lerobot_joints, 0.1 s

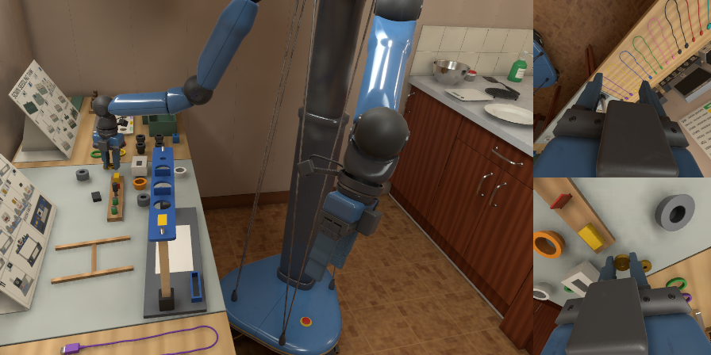R joints 58 18 64 0 -82 -80, 322 -606 47, 0 0 -100, 37 -93 0, 27. L joints 14 42 80 10 -105 70, 694 336 368, 32 -8 -94, 93 -14 33, 67. Torso joints 820. Base. Camera 1177 462 813, -76 -39 -52, -50 86 8
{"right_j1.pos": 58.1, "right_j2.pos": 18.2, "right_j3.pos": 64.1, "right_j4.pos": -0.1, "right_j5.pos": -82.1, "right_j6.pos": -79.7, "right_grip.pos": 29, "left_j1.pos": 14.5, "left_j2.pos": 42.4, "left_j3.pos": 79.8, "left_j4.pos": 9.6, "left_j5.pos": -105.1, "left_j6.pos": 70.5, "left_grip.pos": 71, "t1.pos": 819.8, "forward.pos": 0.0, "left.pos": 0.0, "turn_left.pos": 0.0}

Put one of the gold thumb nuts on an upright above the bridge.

{"right_j1.pos": 53.8, "right_j2.pos": 15.7, "right_j3.pos": 74.5, "right_j4.pos": -0.7, "right_j5.pos": -90.1, "right_j6.pos": -74.1, "right_grip.pos": 0, "left_j1.pos": 14.5, "left_j2.pos": 42.5, "left_j3.pos": 79.7, "left_j4.pos": 9.6, "left_j5.pos": -105.0, "left_j6.pos": 70.5, "left_grip.pos": 71, "t1.pos": 819.8, "forward.pos": 0.0, "left.pos": 0.1, "turn_left.pos": 0.0}
